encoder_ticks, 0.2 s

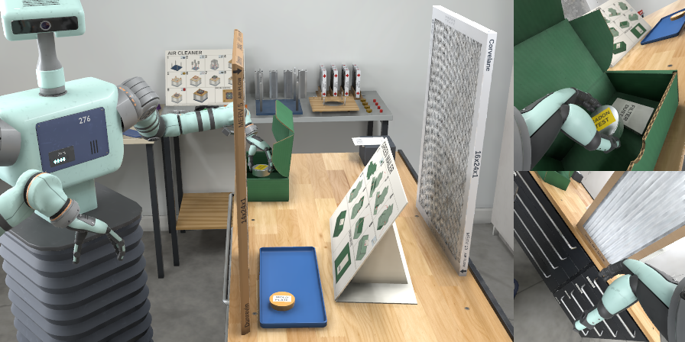R joints 34 52 -29 135 93 -95 40, 340 -122 1120, 0 0 -100, 53 85 0, 80, tips 13 -7 104, 18 85 105, 3 86 106. L joints -44 35 60 90 117 -82 -15, 75 649 1016, 18 -21 -96, -93 -34 -10, 53, tips 14 -6 104, 18 -72 105, 4 -72 105. Torso joints 403. Base. Camera 1443 -715 1821, -66 65 -39, 71 71 -2
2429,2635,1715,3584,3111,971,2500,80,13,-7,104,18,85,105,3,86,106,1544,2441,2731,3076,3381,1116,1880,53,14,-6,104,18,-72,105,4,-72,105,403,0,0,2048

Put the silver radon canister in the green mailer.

2429,2635,1715,3584,3112,971,2499,80,13,-7,105,18,85,105,3,86,105,1581,2430,2715,3019,3357,1124,1824,38,14,-23,103,17,-62,105,3,-66,104,403,0,0,2048
